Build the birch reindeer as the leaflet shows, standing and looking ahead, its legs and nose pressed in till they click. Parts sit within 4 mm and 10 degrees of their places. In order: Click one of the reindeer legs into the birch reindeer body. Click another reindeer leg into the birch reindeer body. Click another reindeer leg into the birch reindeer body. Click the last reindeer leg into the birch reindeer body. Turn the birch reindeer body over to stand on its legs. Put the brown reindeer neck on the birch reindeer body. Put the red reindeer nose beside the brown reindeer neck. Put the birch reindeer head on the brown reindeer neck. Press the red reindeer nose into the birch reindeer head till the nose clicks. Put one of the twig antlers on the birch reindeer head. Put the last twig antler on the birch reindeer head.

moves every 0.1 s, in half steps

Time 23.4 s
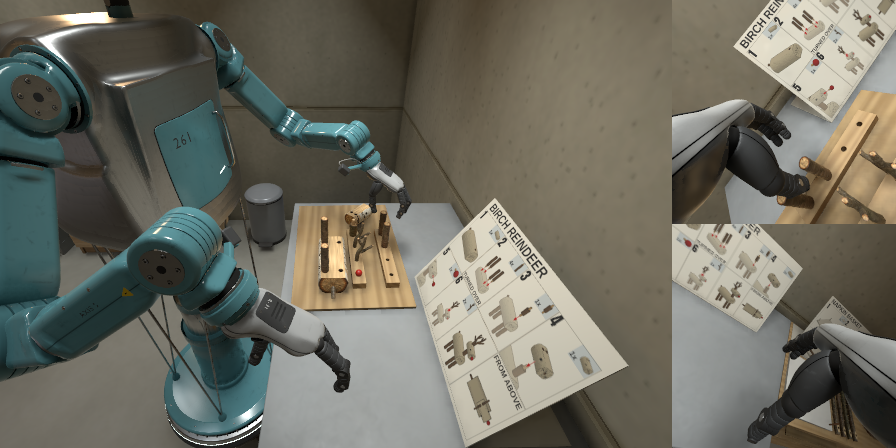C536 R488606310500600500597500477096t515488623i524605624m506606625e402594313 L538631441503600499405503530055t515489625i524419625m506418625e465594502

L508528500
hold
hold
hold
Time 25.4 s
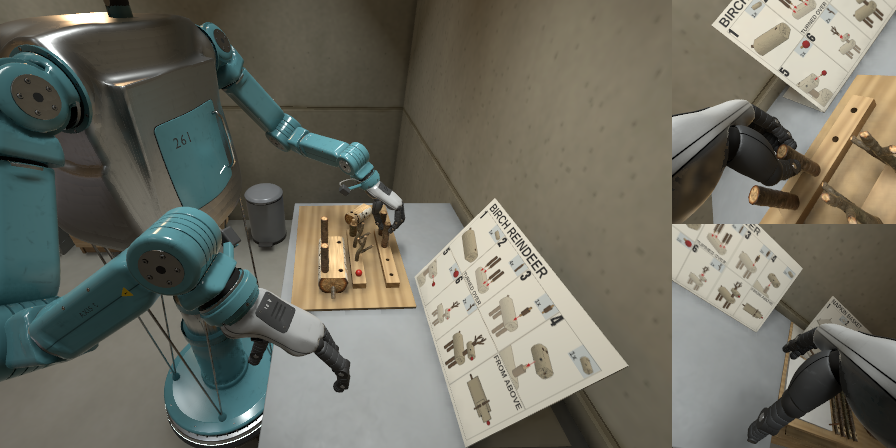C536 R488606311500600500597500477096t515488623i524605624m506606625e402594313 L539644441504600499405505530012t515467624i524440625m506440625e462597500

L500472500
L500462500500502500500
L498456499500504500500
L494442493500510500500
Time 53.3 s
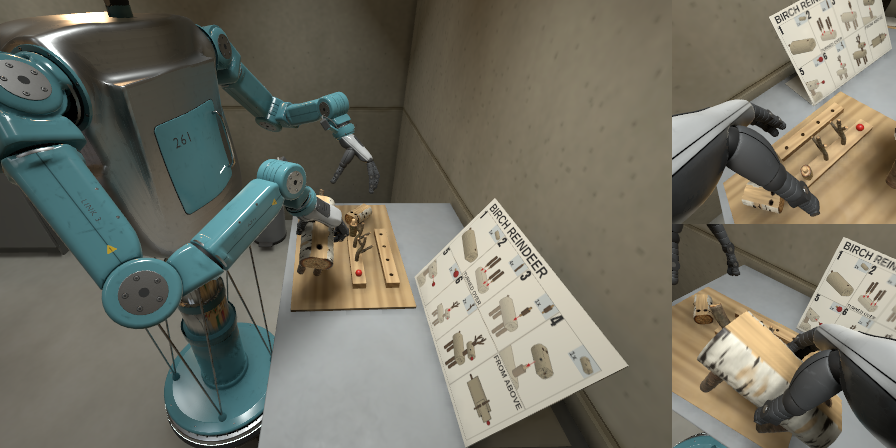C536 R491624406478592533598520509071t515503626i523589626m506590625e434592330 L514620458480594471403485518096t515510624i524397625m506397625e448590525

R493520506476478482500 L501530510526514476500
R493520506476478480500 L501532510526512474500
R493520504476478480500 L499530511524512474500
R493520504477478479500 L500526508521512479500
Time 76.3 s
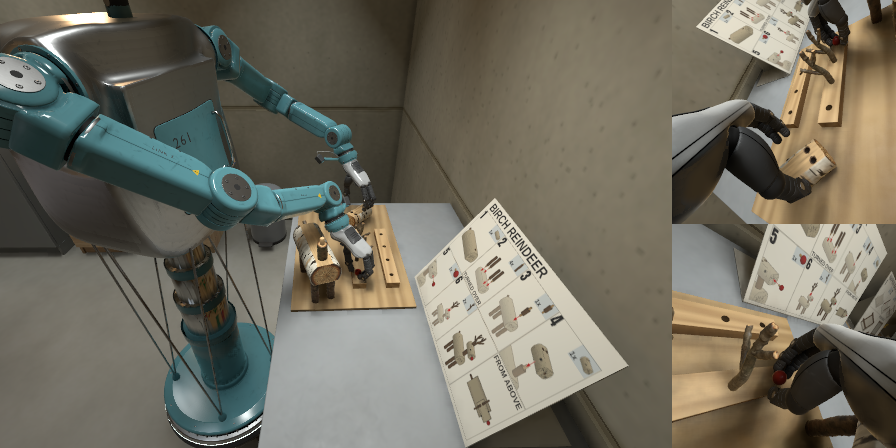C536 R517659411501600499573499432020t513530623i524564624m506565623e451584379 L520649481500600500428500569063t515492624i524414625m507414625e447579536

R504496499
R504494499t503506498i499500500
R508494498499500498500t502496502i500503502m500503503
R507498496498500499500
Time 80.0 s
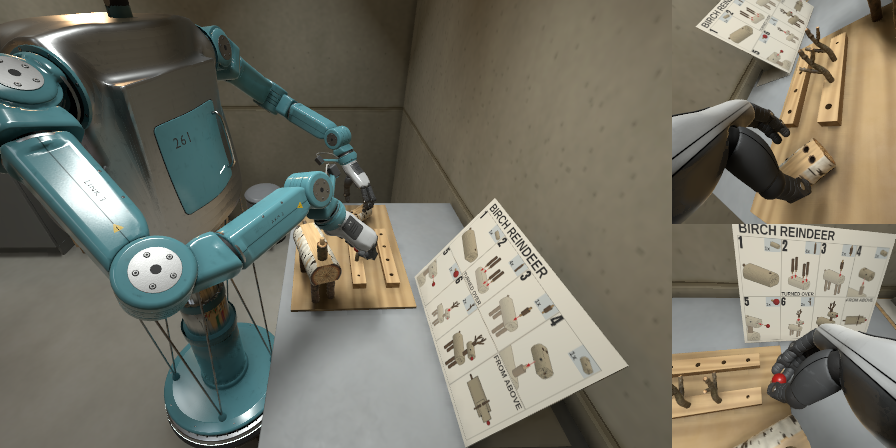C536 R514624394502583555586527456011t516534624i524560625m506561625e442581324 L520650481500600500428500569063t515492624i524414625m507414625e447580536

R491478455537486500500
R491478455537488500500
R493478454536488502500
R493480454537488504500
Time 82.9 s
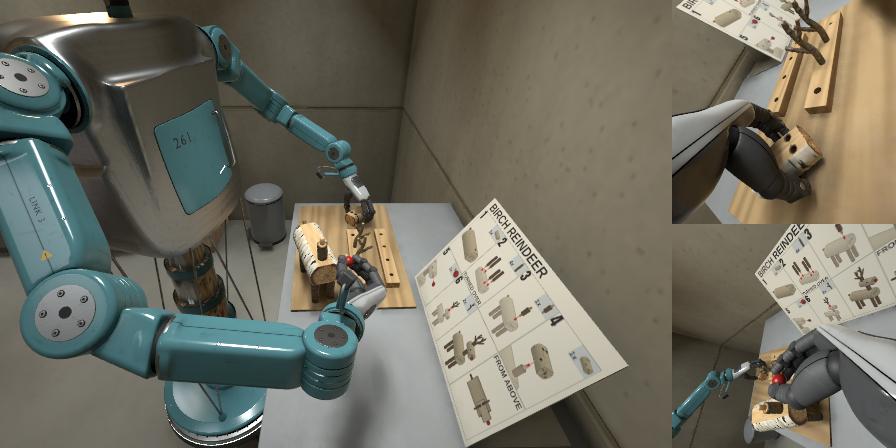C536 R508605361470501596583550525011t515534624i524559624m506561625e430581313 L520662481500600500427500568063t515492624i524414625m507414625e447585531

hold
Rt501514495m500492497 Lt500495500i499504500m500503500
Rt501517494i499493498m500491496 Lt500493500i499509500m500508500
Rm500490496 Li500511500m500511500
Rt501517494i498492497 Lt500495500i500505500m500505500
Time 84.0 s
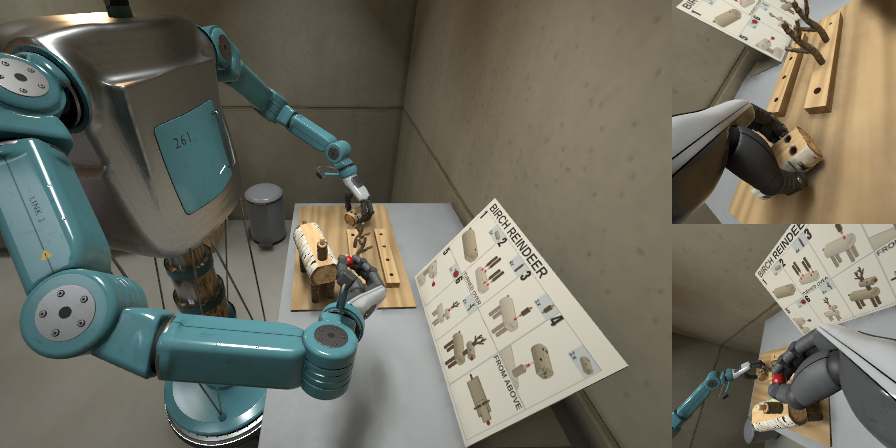C536 R508605361470501596583550525010t515534624i523558624m507561625e430581313 L520662481500600500427500568044t515484624i524425625m506424625e447585531

L499472498500504500500m500512497
L499460496500512500500t502479496m500511497
L497452490499522498500
L494444481500530500500
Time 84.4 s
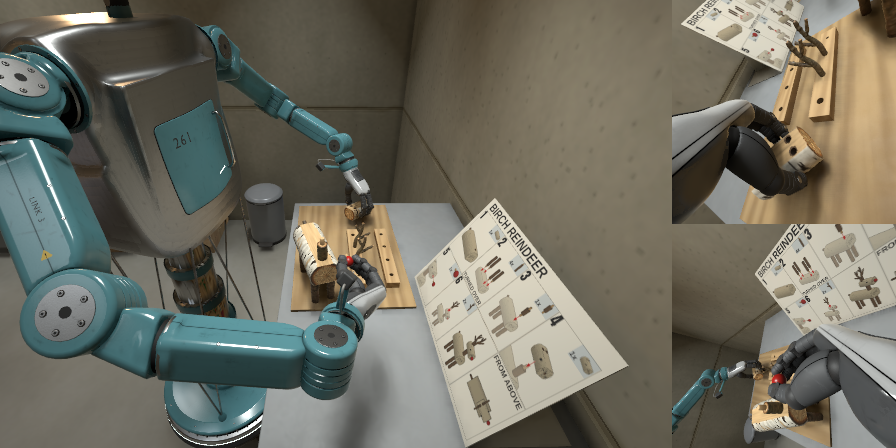C536 R508605361470501596583550525010t515534624i523558624m507561625e430581313 L520654480500600500433500574044t515484624i524425625m507425625e448581534

L492440471500534500500
L490440463500536500500
Rt502518494i499493498 L486442458500538500500
L486446452501538502500
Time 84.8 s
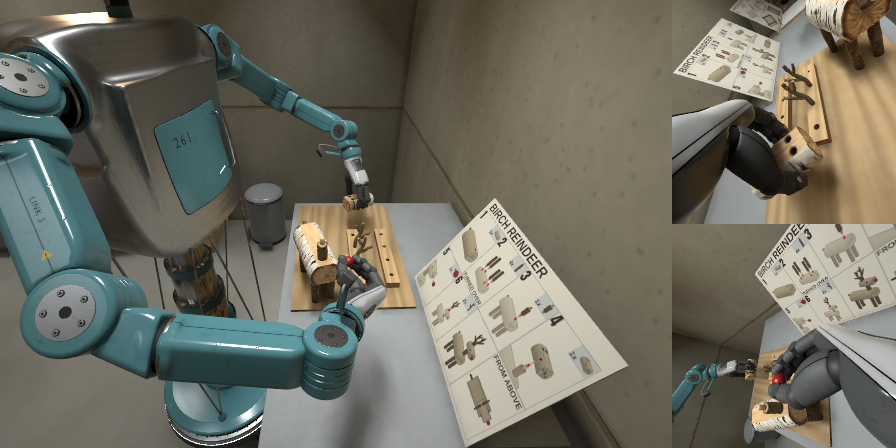C536 R508605361470501596583550525010t515534624i523558625m507561625e430581313 L518642473501600501454500589044t515484624i524425625m507425625e452577535

L486450450499538502500
L485452448498538501500
L483452447500538500500
L482456445500538500500
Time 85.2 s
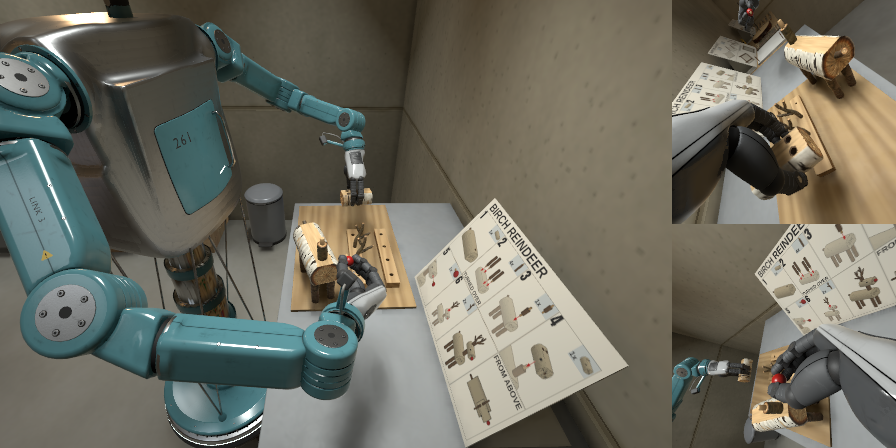C536 R508605361470501596583550525010t515535624i524559625m507561625e430581313 L515632462500600500481500598044t515484624i524425625m507425625e458577531

L483458442500538500500t501480496i499511498
L483460442500536500500
L483460440501536502500
L481462441501538502500
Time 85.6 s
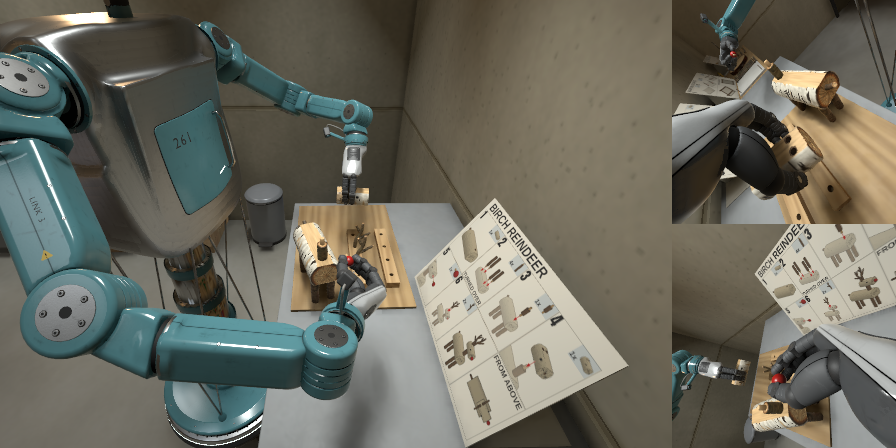C536 R508605361470501596583550525010t515535624i524559625m507561625e430581313 L511623450500600500508500600044t515484624i524425625m507425625e466578524

L483464440500538500500
L482464438500538500500
L480466439500538500500
L480466439500536500500
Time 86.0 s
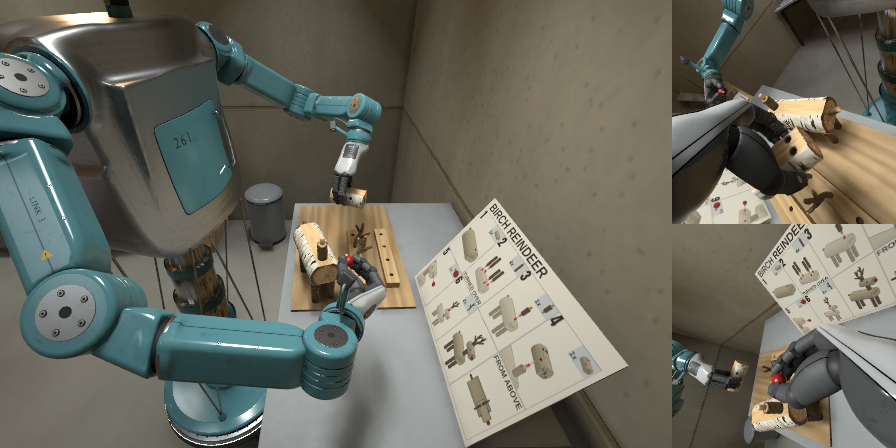C536 R508605361470501596583550525010t515535624i524559625m507561625e430581313 L507616437500600501535499594044t515484624i524425625m507425625e475578512

L482468437498536501500
L481470435500536500500
L479472435500538500500
L479472435500538500500
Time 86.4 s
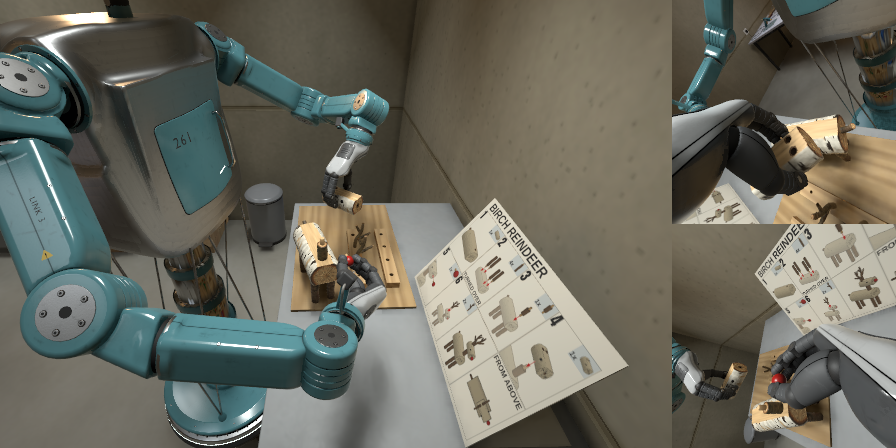C536 R508605361470501596583550525010t515535624i524559625m507561625e430581313 L503609423500600500559500581044t515484624i524425625m507425625e483577498

L479474435500538500500
L481478435500536500500
R499504498 L479480433500536500500
R493526491 L479484433500538500500e518470418
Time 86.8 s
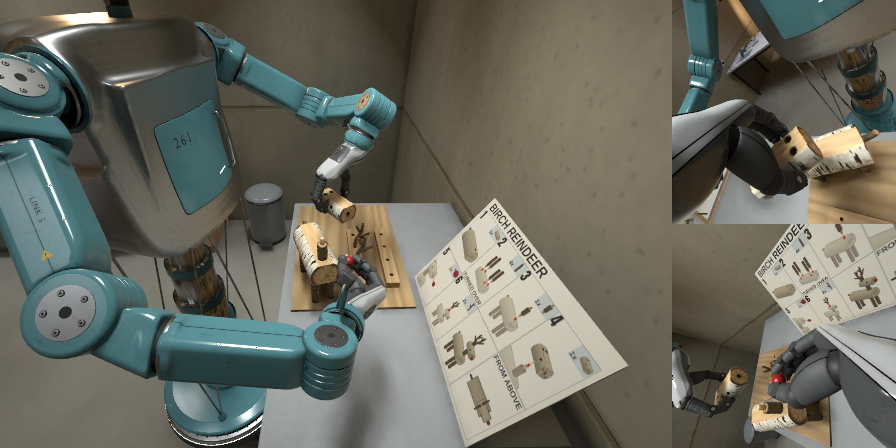C536 R508606361470501596583550525010t515535624i524559625m507561625e430581313 L499605410500600500579500562044t515484624i524425625m507425625e487573481

R487548489 L478488431500538500500e517458422
R479556512 L481498435500536500500e514452425
R476546540 L483510440500532500500e504462428
R478526554 L489524462500526500500
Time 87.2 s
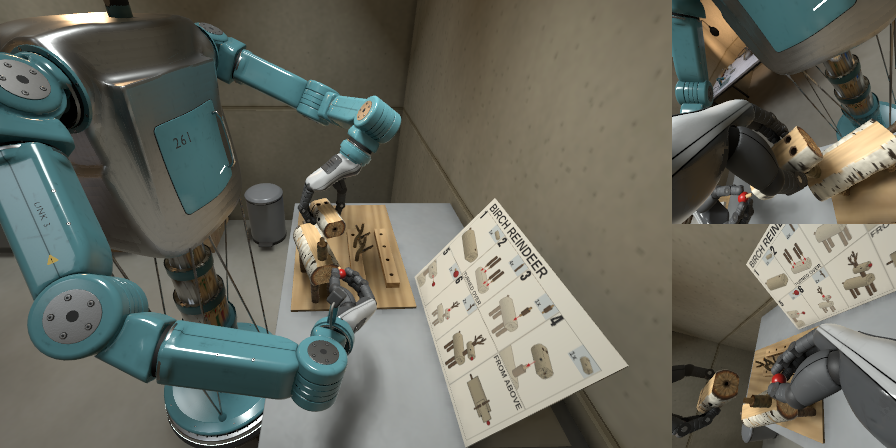C536 R504616363470501596583550525010t515535624i524559625m507561625e428585315 L495604396500600501592500539044t515484624i524425625m507425625e490564465

R483510549 L493530481498518499500t502480496m499510498
R490500530 L498522494
hold
Li498510498
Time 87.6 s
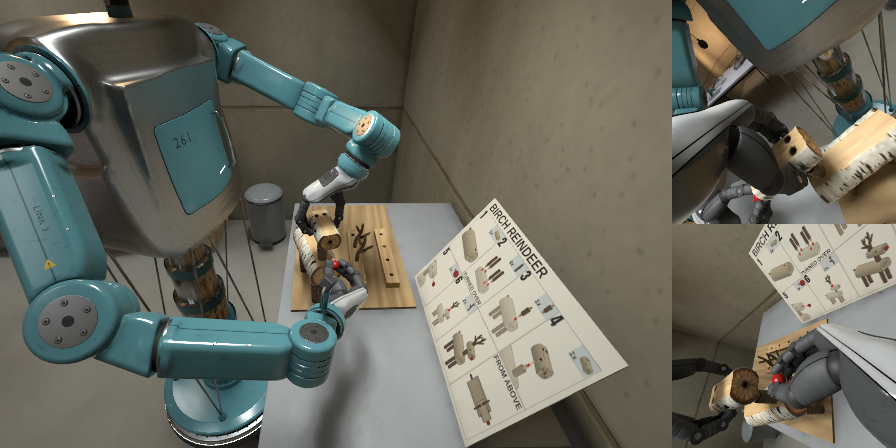C536 R502617370470501596583550525010t515535624i524559625m507561625e425588316 L494609393500600499595500531044t516484624i524425625m506425625e489565461

Lt501481497m500509498
hold
R500500500 L500502500t501482497
L498506501502500501500
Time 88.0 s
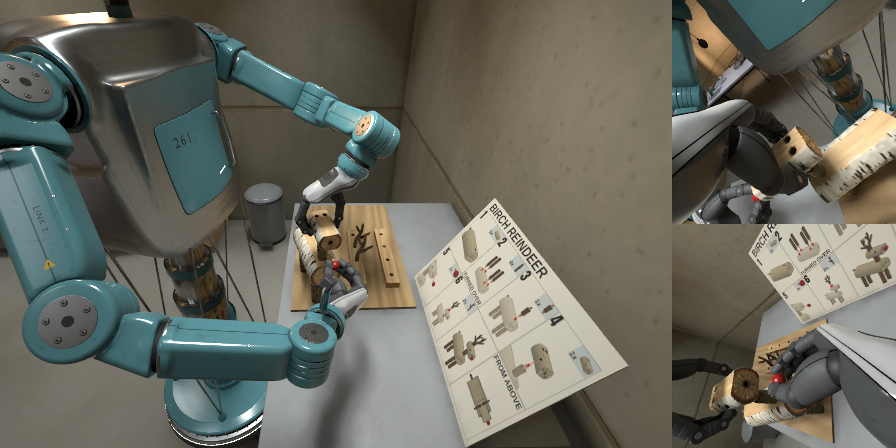C536 R502617370470501596583550525010t515535624i524559625m507561625e425588316 L494609393500600500595500532044t516484624i523425625m506425626e489565461

L498510499i500509499
L498512499500498500500t501483497m500508498
L500512500500498500500
L501510502t501484498
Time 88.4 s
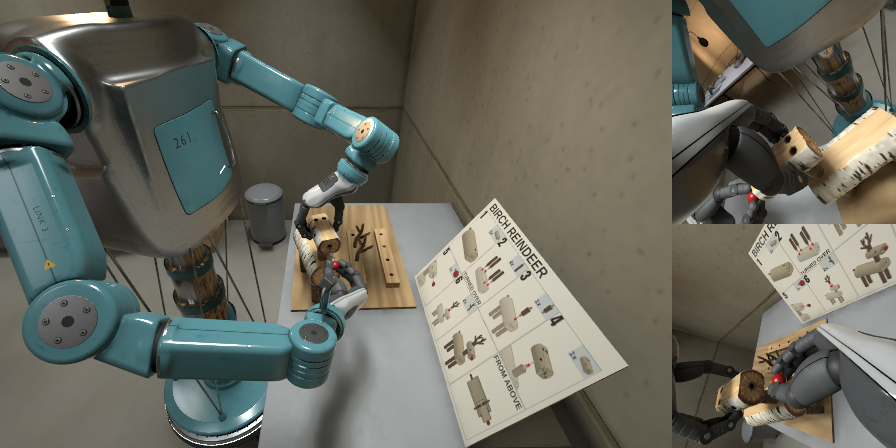C536 R502617370470501596583550525010t515535624i524559625m507561625e425588316 L494611393500600500595500532044t516484624i524425626m507425626e488566461

L500510500t500485498i499508499m500507498
L499512498t500486498
L500512500i499507499
L498512501t501487498m499506498
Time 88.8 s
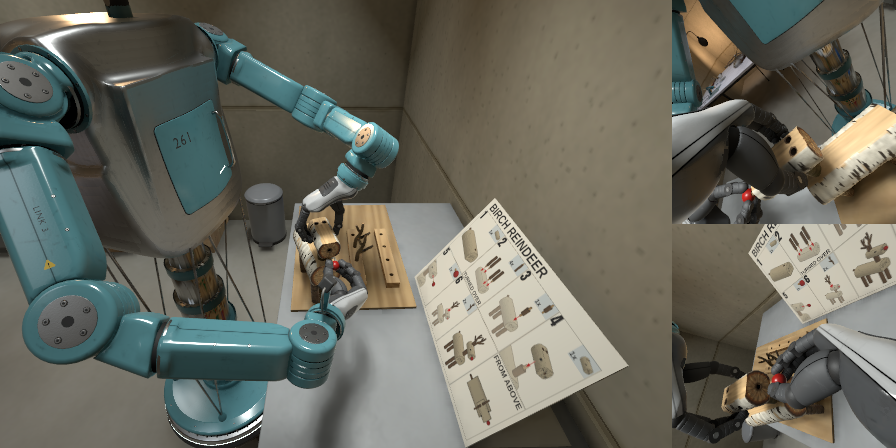C536 R502617370470501596583550525010t515535624i524559625m507561625e425588316 L494614393500600501595500532044t515485624i524425626m507425626e488567460

L500512500
L500510500
L500508500t501485498m500507498
Lt501484497i499508498
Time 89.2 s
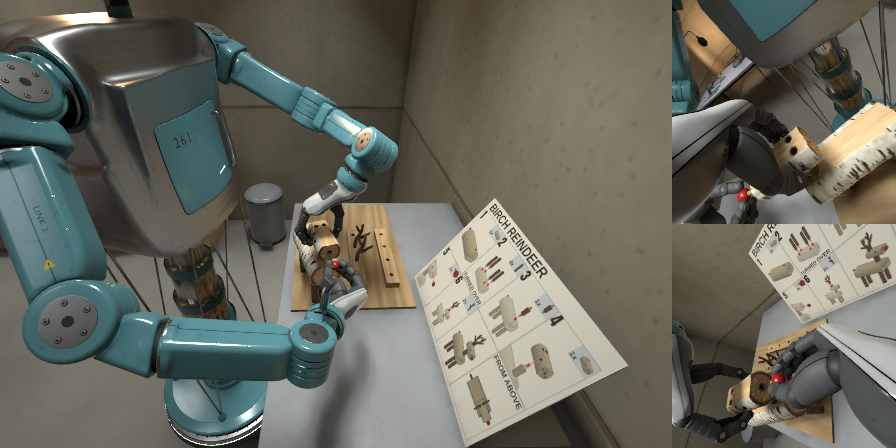C536 R501617370470501596583550525010t515535624i524559625m507561625e425588316 L494616393500600500595500532044t515485624i524426626m506425625e487568460

Lt501483497m500508498
hold
Lt501480497i499510499m500509498
Lt501478496i499511498m500510497
R501500504501494502500
R502500508503488503500 Lt501479496
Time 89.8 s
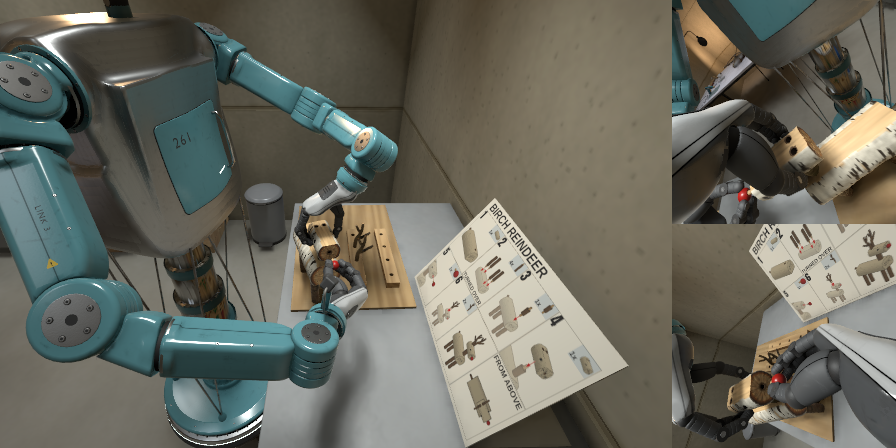C536 R501617370468500595582550528010t515535624i524559625m507561625e426587316 L494616393500600501595500532044t515484624i524426625m507425625e487568460

R503498512505484503500 Lt501480496i499510498
R501498512504484501500 Lm499509498
R498498513502490501500 Lt501480497
R496498514502494501500
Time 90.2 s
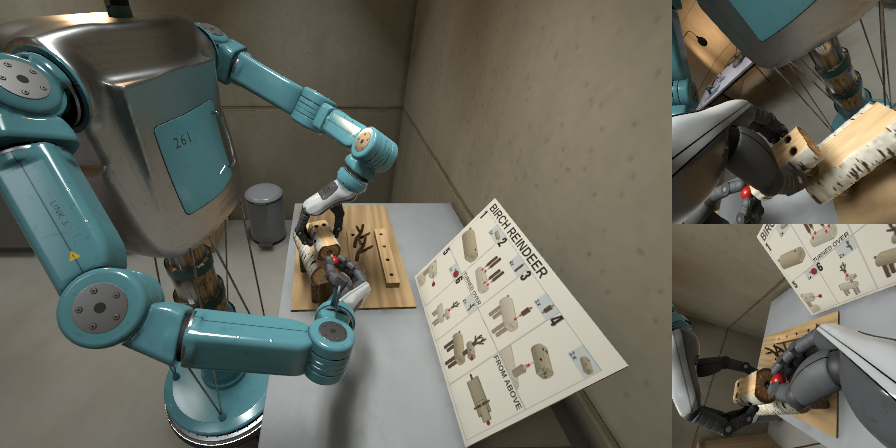C536 R501616373460497591578550536010t515535624i524559625m507561625e432587320 L494616393500600500595500532044t515485624i523426625m506425625e487568460

R495500512 Li499509499
R497500511
R497500511
R497500511 Lt501482497m500508498
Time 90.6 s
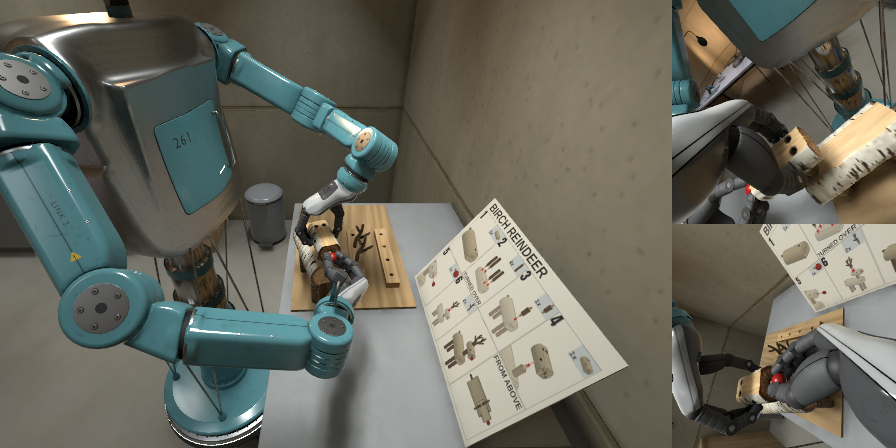C536 R500616375459497591578550537010t515535624i524559625m507561625e431587320 L494616393500600501595500532044t515484624i523425626m506425625e487568460

Lt501484497i500508498
Lm500507498
Lt500485498
Lt501482497i499509499m500508498
Lt501479496i499510498m500509497
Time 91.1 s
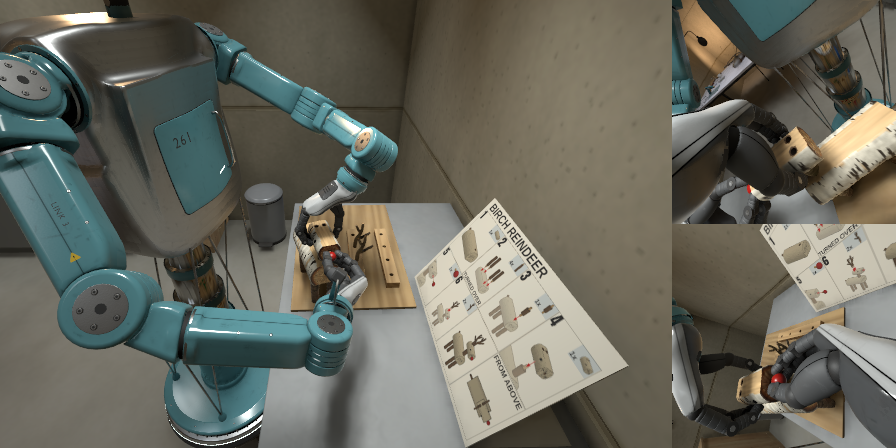C536 R500616376459497591578550537010t515535624i524559625m507561625e431588320 L494616393500600501595500532044t515485624i524426625m506425625e487568460

Rt501509497i499496498m499495498 Lt501477496i499511498m500510497
Rt500501500i500499500m500499500 Lt501478496
Rt500499500i500501500m500501500 Li499510498m500509498
Rt500499500i500502500m501502500
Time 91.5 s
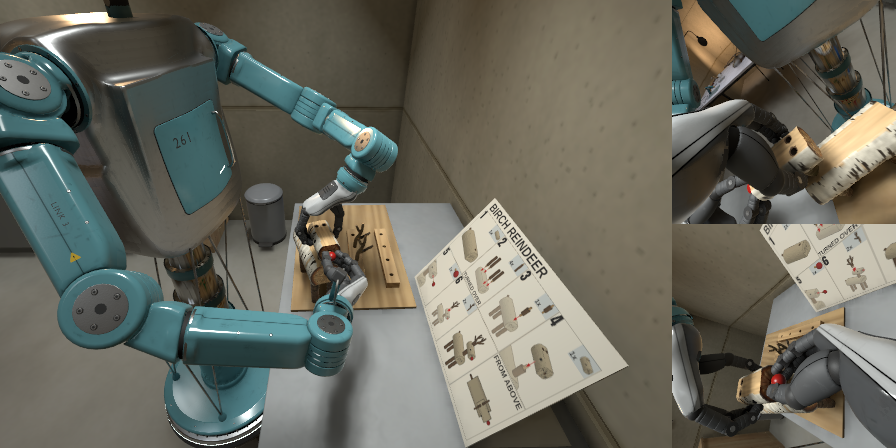C536 R500616376459497591578550537014t515532624i524560625m507563625e431588320 L494616393500600501595500532044t515485624i524426625m507425625e487568460

Rt500499500i500503500m500502500
Rt500498500i500503500m500503500 Lt501480497
Rt500494500i500506500m500506500
Rt500494500i500506500m500504500
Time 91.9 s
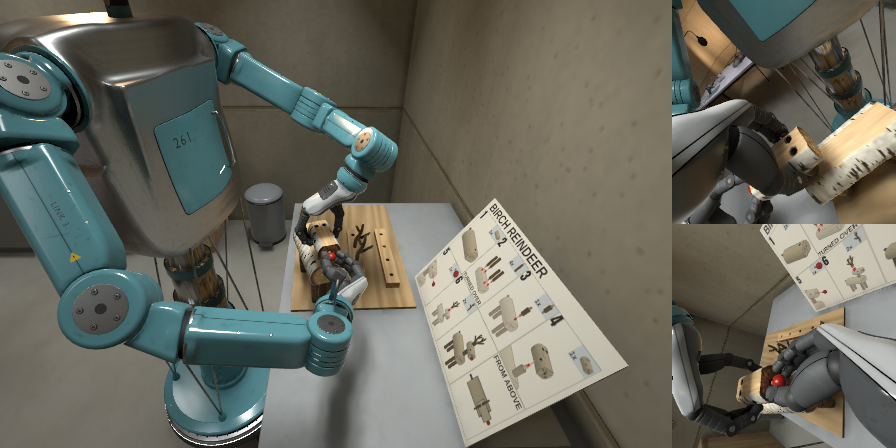C536 R500616376459497591578550537023t515528624i524565625m507567625e431588321 L494616393500600500595500532044t515485624i524426625m507425625e487568460

hold
Lt501481497i499509499m499508498
R500500500498504499500
R499500498498508499500
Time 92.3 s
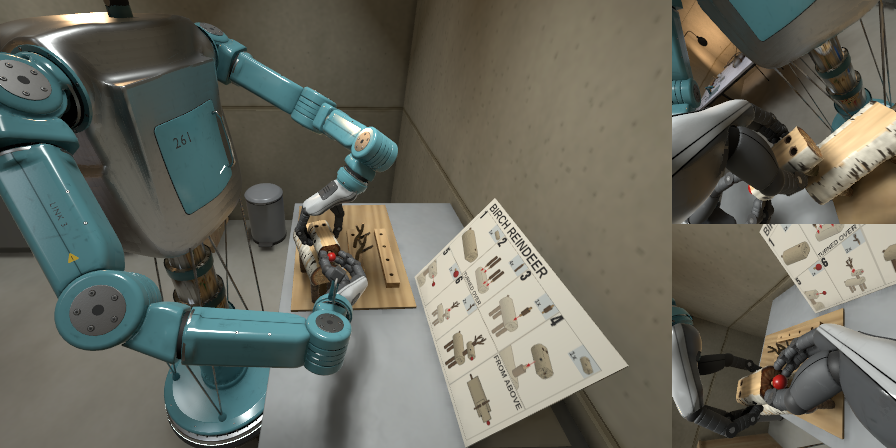C536 R500616376460498592579550535027t515526624i524568625m507568625e430588320 L494616393500600500595500532044t515485624i524426626m506425625e487568460

R499502496498512499500e476500480 Lt501482497i499509498
R499502496496514499500 Lt501483497i499508498
R499502496498510499500 Lm500507498
R499500498500506500500 Lt501482497
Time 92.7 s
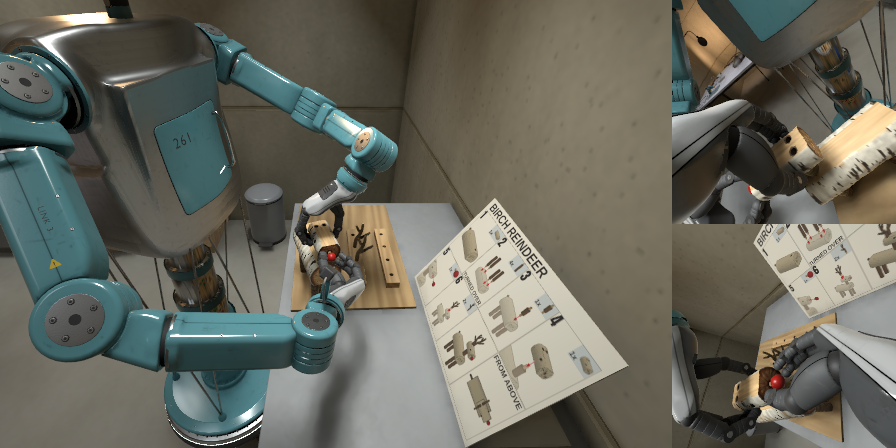C536 R500617375468500595582550528027t515526624i524568625m507568625e426588316 L494616393500600501595500532044t515485624i524426625m506425625e487568460

R500500500500502500500 Lt501480497i499510499m500509498
R500500500 Lt501478496m500510498
Li499511498
L500500500t501479496
Li499510498
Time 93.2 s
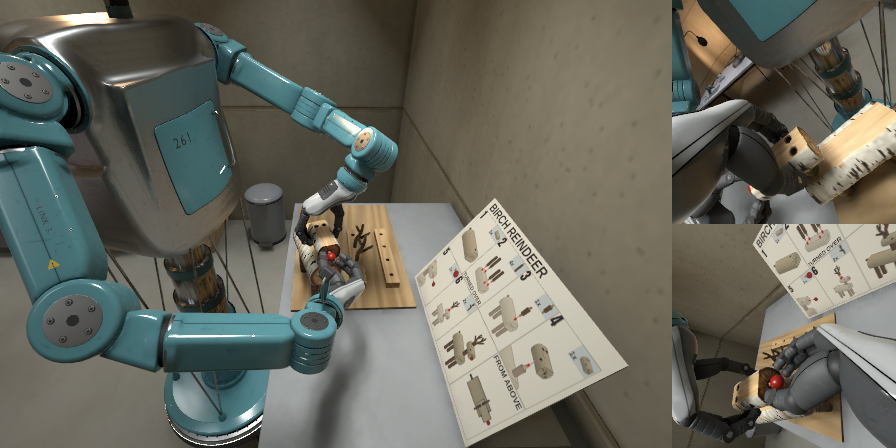C536 R500617375468500595582550528027t515526624i524568625m507568625e425588316 L494616393500600501595500532044t515484624i524426625m507425625e487568460

hold
hold
L500500500
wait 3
Ri500501500 Lt502480496m499509497
Rt500505500i500495500m500494500 L500502500t501490499i500505499m500504499
Ri500490500m500490500 Lt500501500i500499500m501500500
Rm500495500 L500502500m500499500
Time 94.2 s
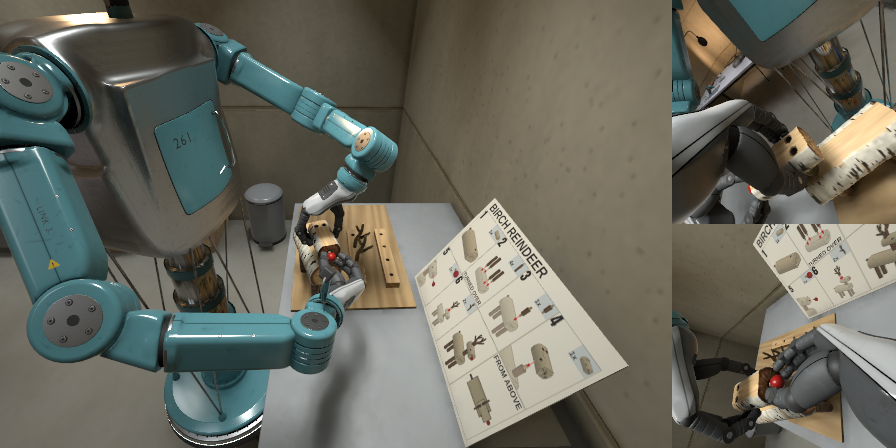C536 R500617375468500595582550528019t515529624i524564625m507563625e425588316 L494616393500600500595500532046t515485624i524425625m507424625e487568460

Rt500504500i500496500m500495500 Lt500501500i500498500m500498500
Ri500498500 Lt500501500i500498500m500498500
Rt500499500i500501500m500499500 Lt500503500i500497500m500497500
Rt501514496i499493498m499494497 Lt500507500i500491500m500492500
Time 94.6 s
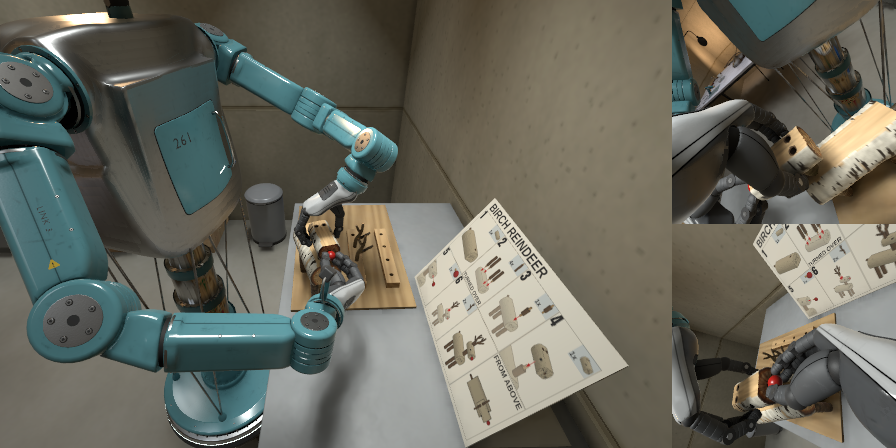C536 R500617375468500595582550528013t515531624i524559625m507560626e425588316 L494616393500600501595500532050t515488624i524422626m507422625e487568460

Rt503528488i497487495m499487493 L499500502t500505500i500492500
Rt504533484i497484493m499484491 L494500523491500496500t500502500
Rt502524489i498488495m499487493 L488500545481500493500
Rt501517493i498490496m499489494 L482500561477500492500
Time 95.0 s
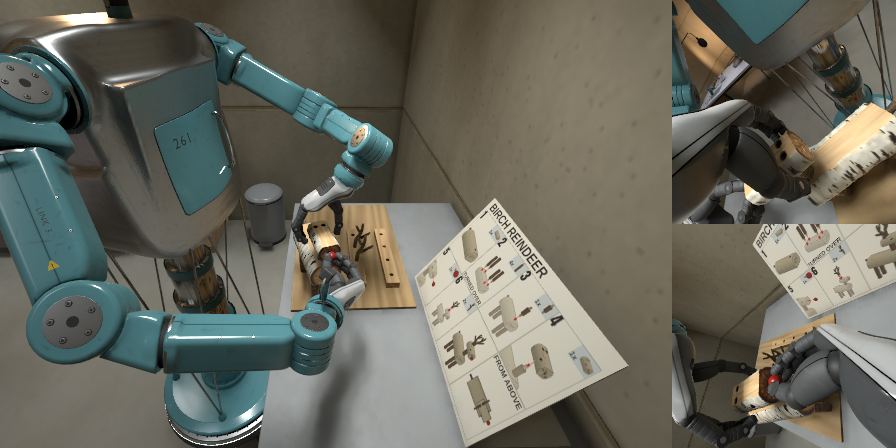C536 R500617375468500595582550528008t516536623i524557625m507560625e425588316 L493616398503600494595499532062t515492624i524415626m507415625e488571469

Rt501516494i498491497m498489495 L485500563477500494500
Rt501514495i498492497m499491495 L506500550482500497500
Rt501514495i498493497m499491496 L531500535489502499500
Rt501513496m500492497 L541500519496502499500
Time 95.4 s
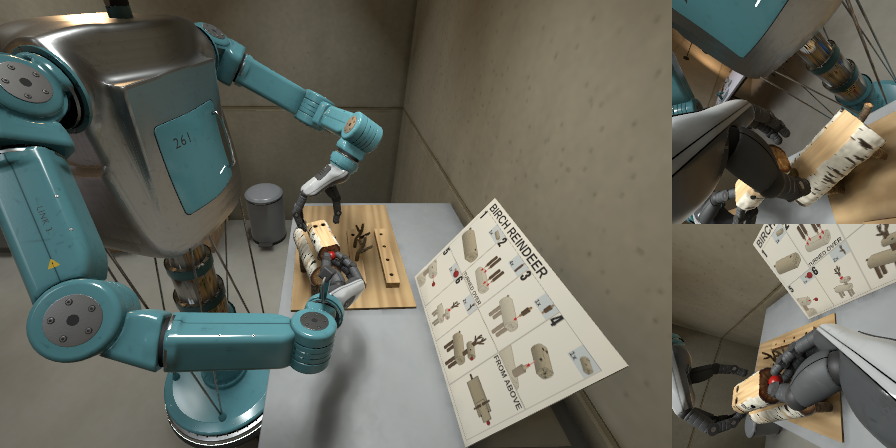C536 R500617375468500595582550528008t515535623i524557625m506559625e425588316 L494616408506598481595500532062t515492624i524415626m507415625e486575484

L540500507
R499500504t501515495i499492497m500492496 L524500497
R496500509 L510500493
R495500512 L504500491
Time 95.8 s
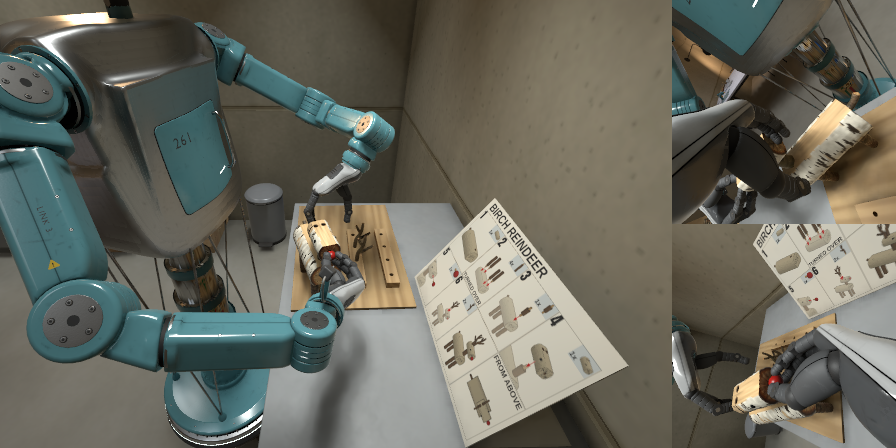C536 R500616376468500595582550528008t515534623i524557624m506558625e425588316 L499616408506598481595500532062t515492624i524415626m508415625e487573483

R494502514t501519493i498491497m500491496 L504500491m499500500
R494502516t502523491i497489496m500489495 L503500489m498500500
R493502519t502526489i497488495m500487494 L504498486
L504498486m497501500
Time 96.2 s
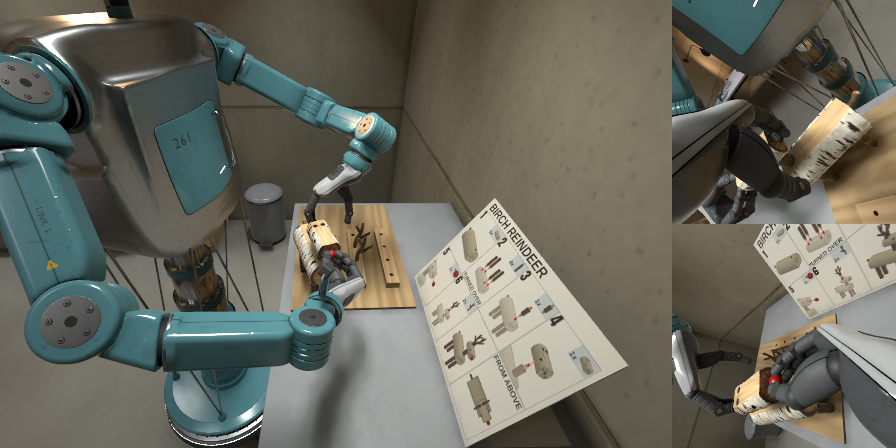C536 R500616376469500595582550527008t515535623i523557624m506559625e425588316 L499616408506598482595500531063t515492624i524415626m510413625e488573481

R491504519t502525489 L504498486m496502500
Rt502524490m499487494 Lm495502500
Rt503524490i498489496m499488494 L504498491m494503500
R495504512t502523491 L500498500m493503500
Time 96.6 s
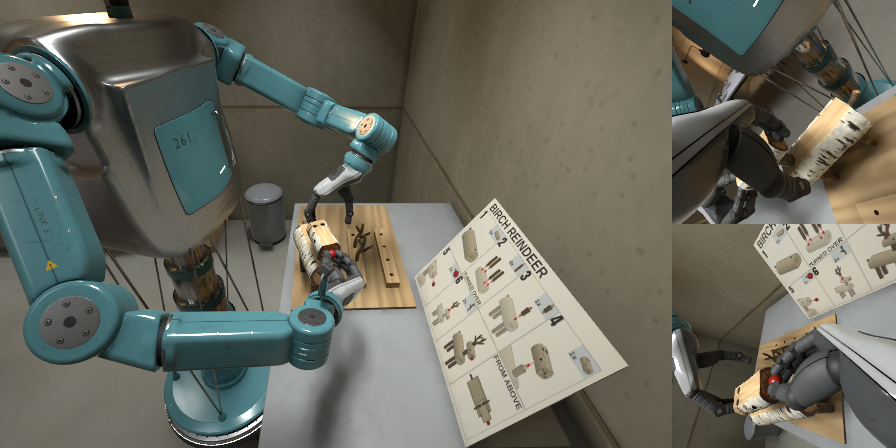C536 R500616376469500595582550527008t516535623i524557624m507559625e425588316 L500616407506598482595500530063t515492624i524415626m511413625e488573481

R497504505 L495498512
R499502502t502521492i498490496m499489495 L492500523m493504501
R500500500t502520492i498491496 L491500527m495503501
Rt502519492m499490495 L493500521m499501500
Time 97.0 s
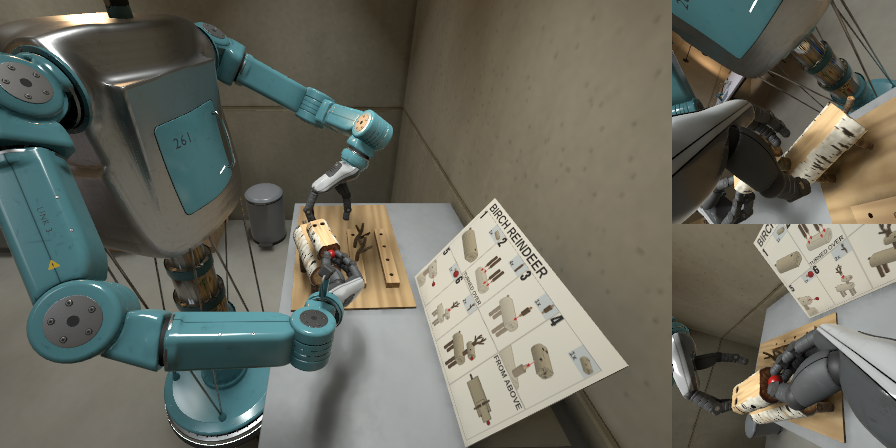C536 R500617376468500595582550528008t516535623i524557624m507559625e425588316 L498616411507598481595500531061t515492624i524415626m503417626e487574486

Rt501512496i498495498m499493497 Lm503498500
hold
Ri498494498 Lm503498500
Rt501513496
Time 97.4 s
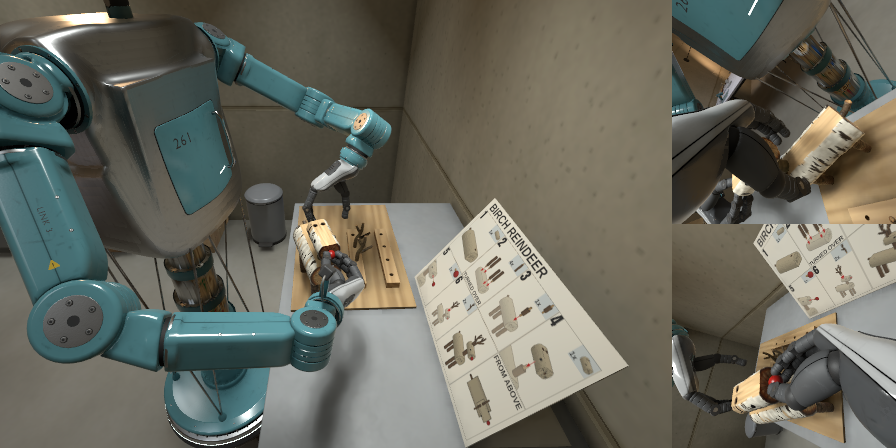C536 R500617376468500595582550528009t516534623i524557625m506559625e425588316 L498616412507598481595500532062t515492624i524415626m506415626e487574487

Rt501515495i498493497m499492496 Le508484506
Rt501516494i498492497 Le518464512
L500500500e523450514
Rt502518493m500491496 Le522446512
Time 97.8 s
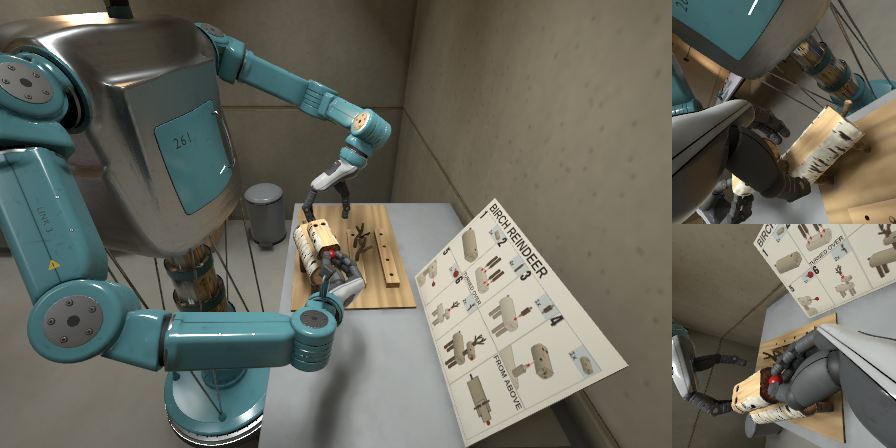C536 R500617376468500595582550528008t515535623i523557624m506559625e425588316 L498616412507598481595500532062t515492624i524415626m507414626e490568489

Rt502519493i499491497 Le521444509
Le518444505
Rt502518493m500490495 L500500500e516446499
Le514444498
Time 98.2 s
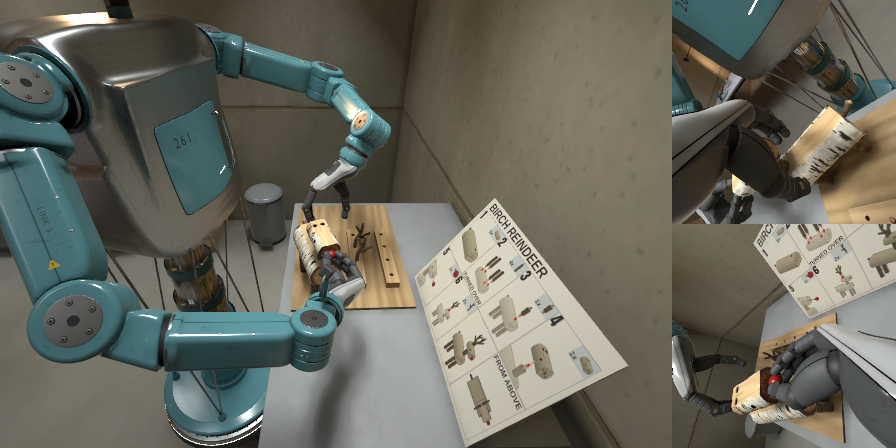C536 R500616376468500595582550528008t515535623i524557625m506559625e425588316 L498616412507598481595500532062t515492624i524415626m507414626e494556490

Rt502516494i498492497m500491496 Le513444494
Rt501515495i498493497m499492496 L499488504t500495500i500504500m500505500e510452497
Rt501514495 L497464511t500490500i500510500m500510500
L494444516500496500500t500488500i500512500m500512500
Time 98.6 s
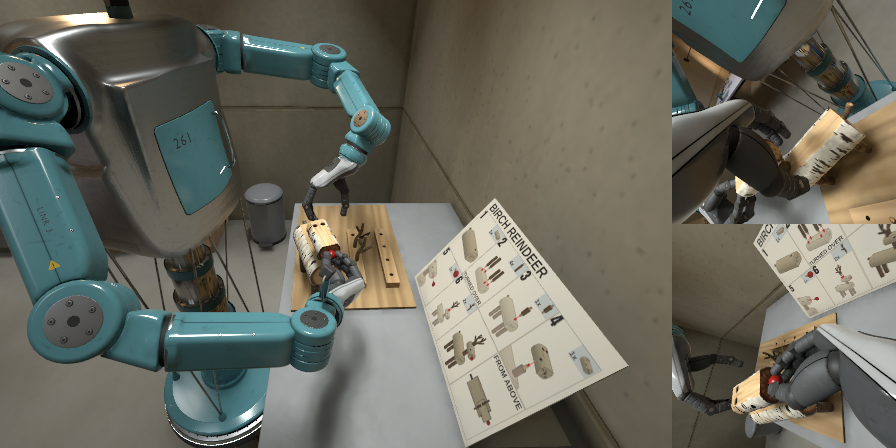C536 R500617376468500595582550528008t515535623i524557624m506559625e425588316 L498613413507598481595500532053t515487624i524419626m507419626e495546490

L494446516500486500500t500498500i500501500m500502500
L498460515501476502500t501486498i499506499m500507498
Rt502516494i498492497 L501478512501468502500t500499500i500504500m500504500
L503490512501464502500t500498500e492486536
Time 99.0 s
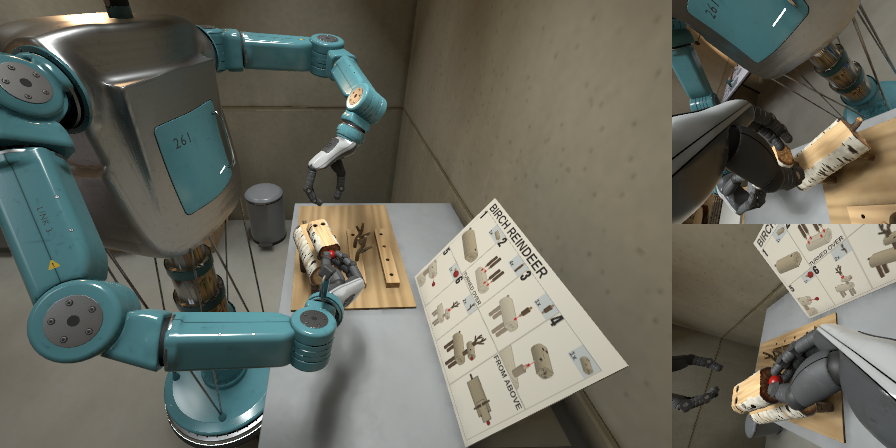C536 R500617376468500595582550528008t515535623i524557624m506559625e425588316 L497604416509598483589500547033t515476624i523427625m507428625e494542498

L505498511501462502500t501489498i500507499m500506499e491486534
L507502510501462502500t500501500i500501500m499500500
L507504510501462502500t500502500m500499500
R499500498 L509504510500462500500t499506501
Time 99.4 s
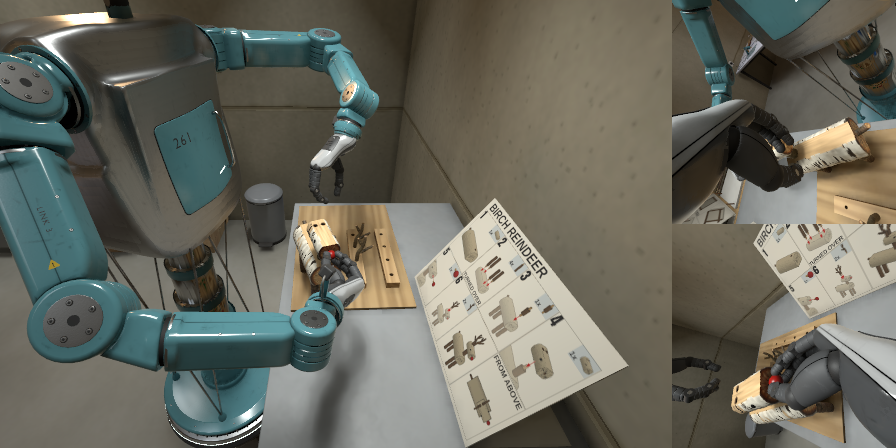C536 R500617376468500595582550528008t515535623i523557624m505559625e425588316 L499604419512598486572500569030t515476624i524430625m506430625e492539505

L507506510501462502500
L507506510501462502500m500499500
R502500499500502500500 L507506510501462502500e491478521
L507506509500462500500e492476517
